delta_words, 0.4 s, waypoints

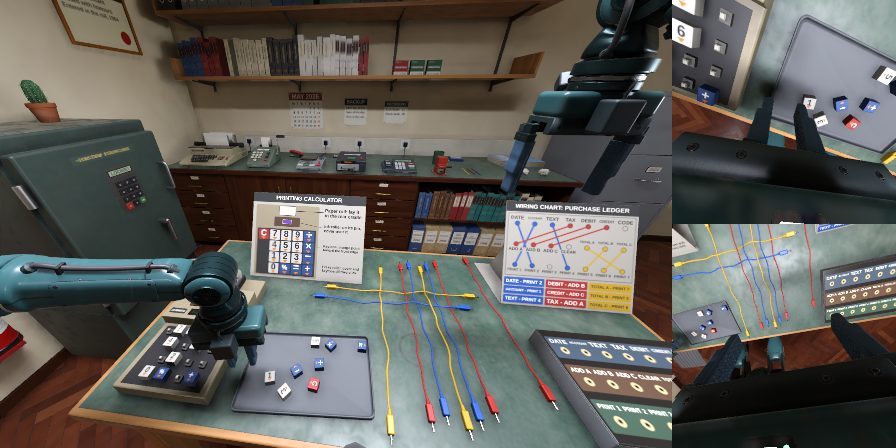R 325 120 321, 0 100 0, 100 0 -7, 110. L -179 441 240, 0 100 1, 100 0 10, 27. Base. Camera 1318, 0 51 86, 100 0 0

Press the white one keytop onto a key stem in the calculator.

R right 0 L right 44 down 31 near 5 ccw 5 tipright 1 B500500500
